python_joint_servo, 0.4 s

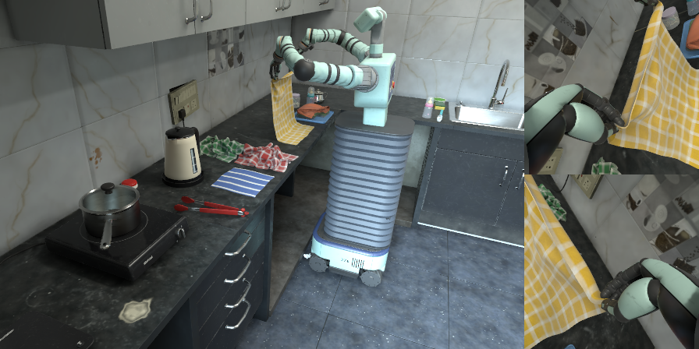R joints 100 65 -71 113 106 -86 82, 482 -111 1160, -5 0 -100, 95 31 -5, 0, tips 10 36 102, 18 46 105, 4 49 104. L joints 86 72 -57 109 116 -81 46, 488 165 1158, -5 0 -100, -79 61 4, 0, tips 8 -41 101, 19 -39 102, 3 -49 105. Torso joints 288. Base. Camera -186 2037 1597, 33 -83 -45, -93 -38 2
right.servo_j([1.749, 1.133, -1.241, 1.978, 1.857, -1.502, 1.432])
right.gripper.move(0.000)
right.move_thumb(0.010, 0.036, 0.102)
right.move_index(0.018, 0.046, 0.105)
right.move_middle(0.004, 0.049, 0.104)
left.servo_j([1.496, 1.257, -0.996, 1.906, 2.020, -1.417, 0.800])
left.gripper.move(0.000)
left.move_thumb(0.008, -0.041, 0.101)
left.move_index(0.019, -0.039, 0.102)
left.move_middle(0.003, -0.049, 0.105)
torso.move(0.288)
base.move(0.000, 0.000, 0.000)

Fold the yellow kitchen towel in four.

right.servo_j([1.654, 1.063, -1.249, 1.859, 1.725, -1.418, 1.337])
right.move_thumb(0.016, 0.060, 0.090)
right.move_index(0.016, 0.029, 0.096)
right.move_middle(0.004, 0.041, 0.101)
left.servo_j([1.430, 1.163, -1.011, 1.778, 1.914, -1.354, 0.700])
left.move_thumb(0.016, -0.062, 0.089)
left.move_index(0.016, -0.031, 0.097)
left.move_middle(0.004, -0.039, 0.100)
